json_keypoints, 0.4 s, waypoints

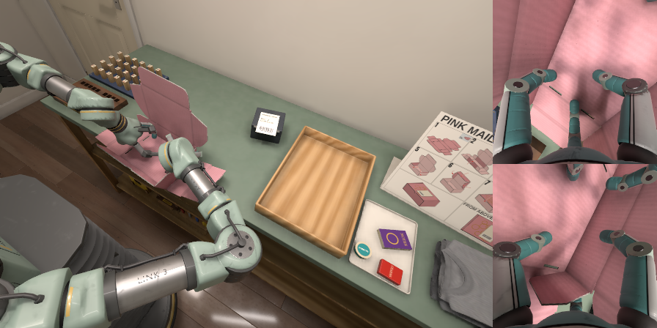R 543 -78 39, 43 49 -76, 88 -4 47, 90, tips 0 -47 145, 44 25 147, -51 34 146. L 520 59 25, 36 -4 -93, -54 -83 -18, 63, tips 0 39 147, 35 -20 147, -34 -20 147. Base. Camera 198 -498 680, 54 25 -80, 50 -87 7
{"right": {"points": [491.5, -137.3, 129.5, 494.9, -76.1, 12.6, 591.6, -80.6, 64.7], "thumb": [0.0, -47.2, 145.3], "index": [43.7, 25.2, 146.7], "middle": [-50.7, 34.4, 146.2]}, "left": {"points": [476.8, 63.8, 136.8, 498.2, 25.1, 17.8, 542.7, 93.6, 32.5], "thumb": [0.0, 39.2, 146.6], "index": [34.6, -19.9, 146.5], "middle": [-33.6, -20.4, 146.5]}, "base": [0.0, 0.0, 0.000]}

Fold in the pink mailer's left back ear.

{"right": {"points": [494.6, -134.9, 117.5, 496.1, -73.9, -0.8, 597.3, -78.9, 54.0], "thumb": [0.0, -54.2, 146.5], "index": [47.0, 26.7, 146.7], "middle": [-49.8, 28.2, 146.9]}, "left": {"points": [466.1, 80.2, 196.6, 479.0, 27.5, 74.2, 542.0, 125.9, 96.2], "thumb": [0.0, 57.2, 146.6], "index": [43.9, -25.6, 146.5], "middle": [-55.4, -27.5, 146.7]}, "base": [0.1, -0.2, 0.000]}
